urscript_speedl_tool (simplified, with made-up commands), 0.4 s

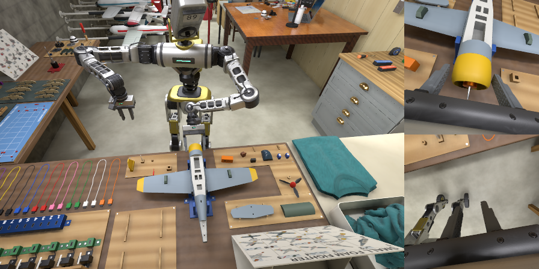R -386 674 765, 0 100 0, -100 0 -10, 36. L -34 765 627, 8 65 -75, -100 1 -10, 80. Base. Camera 851, 0 72 69, 100 0 0

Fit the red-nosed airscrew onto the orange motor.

right: speedl(in_tool([0.000, 0.000, 0.000, 0.00, 0.00, 0.00]), a=5)
right: rq_move(173)
left: speedl(in_tool([-0.006, 0.000, -0.032, 0.01, 0.00, -0.01]), a=5)
left: rq_move(70)
set_base([0.000, 0.000, 0.000])
